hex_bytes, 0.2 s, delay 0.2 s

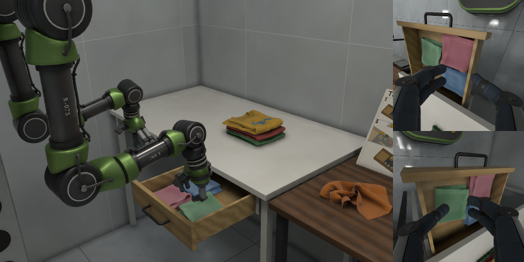R -53 655 1073, -24 85 46, -61 -50 61, 30, tips 0 -24 146, 12 23 147, -12 23 147. L -216 629 1324, 36 87 -33, -54 48 69, 40, tips 0 29 146, 12 -28 147, -12 -28 146. Base. Camera 1479, -2 38 92, 100 5 0

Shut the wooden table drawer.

8808858259027DA6A9C35800800800800800800800800800800800800800800800AED800800800800800800800800800800800800
